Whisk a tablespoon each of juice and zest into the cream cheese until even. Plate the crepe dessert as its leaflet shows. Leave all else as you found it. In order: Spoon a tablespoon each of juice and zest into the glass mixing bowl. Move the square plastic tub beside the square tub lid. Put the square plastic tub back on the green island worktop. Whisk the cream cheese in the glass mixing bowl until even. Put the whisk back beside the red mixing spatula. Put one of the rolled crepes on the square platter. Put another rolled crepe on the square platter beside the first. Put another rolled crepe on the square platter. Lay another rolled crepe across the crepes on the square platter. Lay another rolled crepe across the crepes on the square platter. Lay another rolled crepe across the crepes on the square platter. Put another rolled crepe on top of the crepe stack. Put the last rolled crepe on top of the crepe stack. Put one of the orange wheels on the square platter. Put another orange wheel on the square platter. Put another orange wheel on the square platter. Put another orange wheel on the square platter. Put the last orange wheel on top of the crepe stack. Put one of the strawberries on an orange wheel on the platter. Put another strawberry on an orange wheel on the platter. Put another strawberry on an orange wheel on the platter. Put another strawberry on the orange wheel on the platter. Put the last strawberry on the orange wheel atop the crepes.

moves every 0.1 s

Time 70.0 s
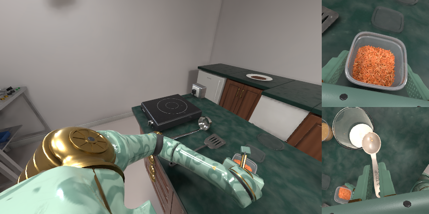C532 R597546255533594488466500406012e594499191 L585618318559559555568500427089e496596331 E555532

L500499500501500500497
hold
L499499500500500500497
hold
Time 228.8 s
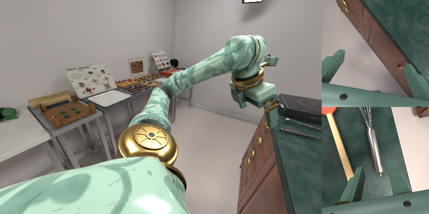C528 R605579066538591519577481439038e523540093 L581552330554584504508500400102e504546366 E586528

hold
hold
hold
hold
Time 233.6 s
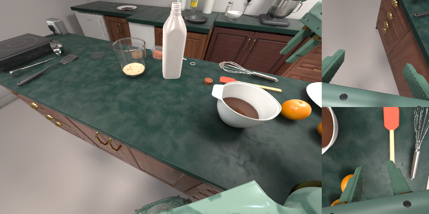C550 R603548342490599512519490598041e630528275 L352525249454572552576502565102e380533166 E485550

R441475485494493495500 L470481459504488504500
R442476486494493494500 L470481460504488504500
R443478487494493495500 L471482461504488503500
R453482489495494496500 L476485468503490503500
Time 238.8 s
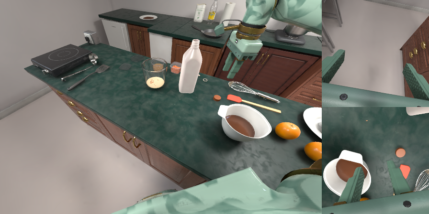C550 R567568347499600500504500600041e613526299 L331548239438564544558501581102e388555158 E485550

B518544573
B519546577
B519546579
B518546577
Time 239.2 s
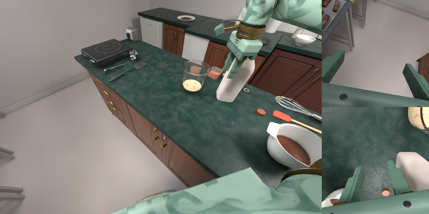C550 R567568347500600500505500600041e617526295 L331548239438564544558500581102e389555160 E485550

B517542570
B516538564
B514532555
B511525543
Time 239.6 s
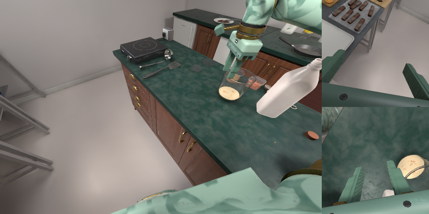C550 R567568347500600500505500600041e618526296 L331548239438564545558500581102e389555160 E485550

B508517530
B505510516
B503504507
B505503508
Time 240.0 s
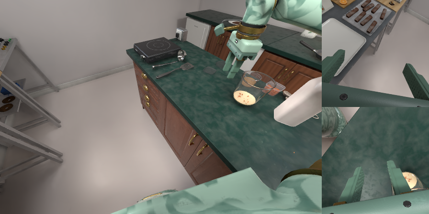C550 R567568347500600500505500600041e618526296 L331548239438564545558500581102e389555161 E485550

B510505517
B515508527
B520511536
B524514542
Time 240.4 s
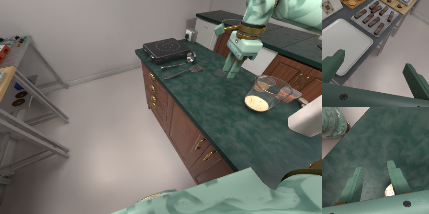C550 R567568347500600500504500600041e617526296 L331548239438564545558500581102e388555161 E485550

B527517548
B530519554
B532520559
B533521560
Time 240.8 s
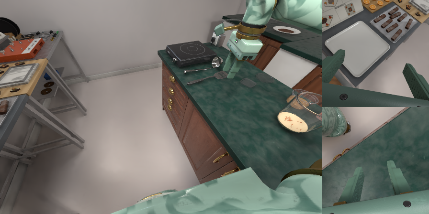C550 R567568347500600500505500600041e614526300 L331548239438564545558500581102e388555160 E485550

B534521562
B534521561
B533521561
B532520558
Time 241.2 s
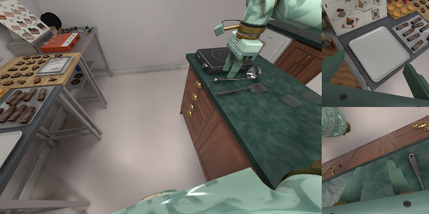C550 R567568347500600500505500600041e617526296 L331547239438564545558500581102e388555160 E485550

B529518552
B526516546
B523513540
B519511534
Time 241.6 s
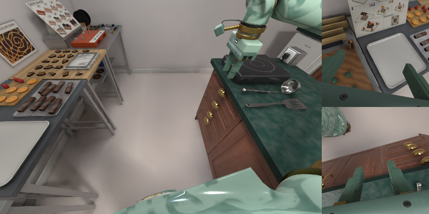C550 R567568347500600500505500600041e617526296 L331548239438564545558500581102e389555161 E485550

B514508525
B508505515
B504502507
B503500505
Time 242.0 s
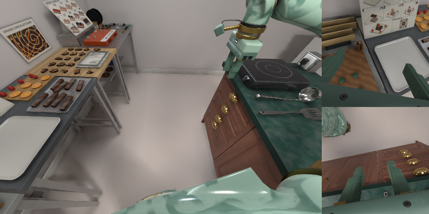C550 R567568347500600500505500600041e617526296 L331548239438564545558500581102e389555160 E485550

B506499510
B511499518
B516499526
B520498533
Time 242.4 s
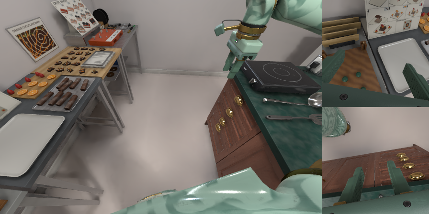C550 R567568347500600500505500600041e617526296 L331548239438564545558500581102e388555161 E485550

B524498539
B527498544
B530498549
B532497553
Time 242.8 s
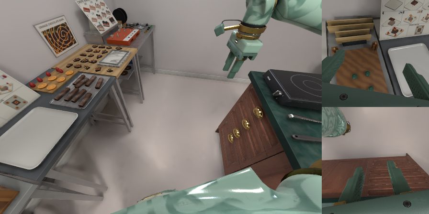C550 R567568347500600500505500600041e617526296 L331548239438564545558500581102e388555161 E485550

B534497555
B536498558
B536498557
B535498557
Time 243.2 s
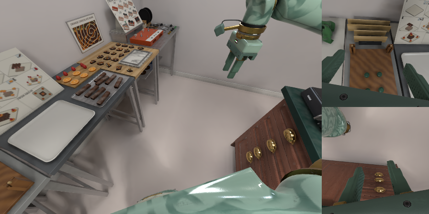C550 R567568347500600500505500600041e617526296 L331548239438564545558500581102e388555160 E485550

B534498556
B533498554
B531498549
B528498545
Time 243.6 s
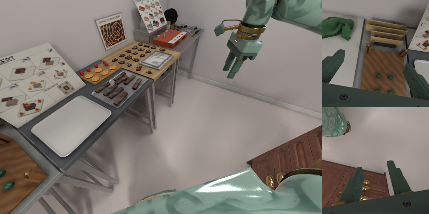C550 R567568347500600500505500600041e617526296 L331548239438564545558500581102e389555160 E485550

B524498540
B520498534
B517498528
B512499520
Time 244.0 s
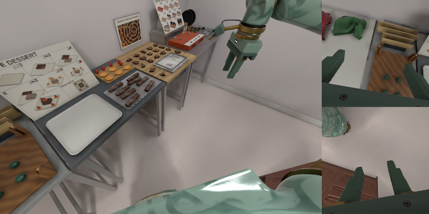C550 R567568347500600500505500600041e617526296 L331548239438564545558500581102e389555160 E485550

B508499513
hold
B504497507
B508493516
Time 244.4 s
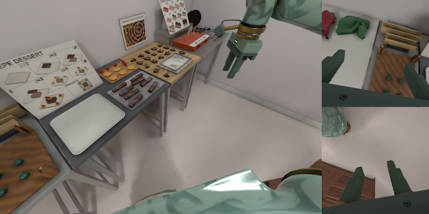C550 R567568347500600500505500600041e617526296 L331548239438564545558500581102e389555160 E485550

B514488529
B519484540
B524481549
B529477558
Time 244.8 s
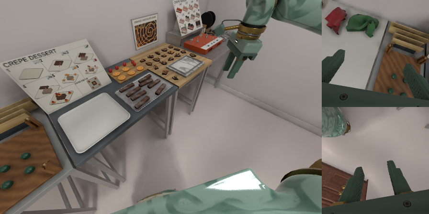C550 R567568347500600500505500600041e617526296 L331548239438564545558500581102e388555161 E485550

B532475564
B535473568
B536472571
B536472572
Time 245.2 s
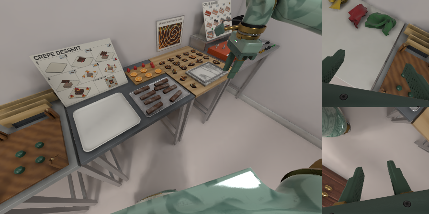C550 R567568347500600500505500600041e616526301 L331548239438564545558500581102e391555160 E485550

B535473570
B533474566
B530476560
B526479552
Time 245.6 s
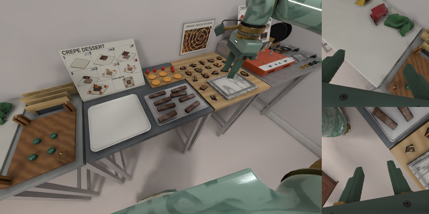C550 R567568347500600500505500600041e617526295 L331548239438564545558500581102e388555160 E485550

B522482544
B517486535
B511491523
B505496511
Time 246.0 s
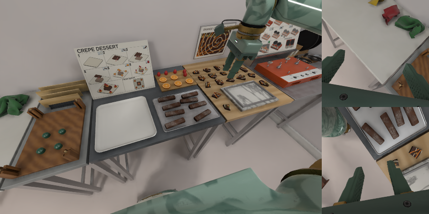C550 R567568347500600500505500600041e617526295 L331548239438564545558500581102e388555160 E485550

hold
hold
hold
hold
